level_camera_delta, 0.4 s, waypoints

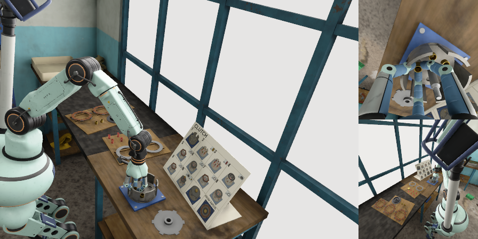R -68 870 917, -1 100 0, 82 1 58, 13, tips 0 -14 146, 12 7 146, -13 8 146. Base. Camera 922, 7 48 88, 99 -15 0

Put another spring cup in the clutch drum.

R500515501500500500488t500508496i490494495m510494495 B500500500
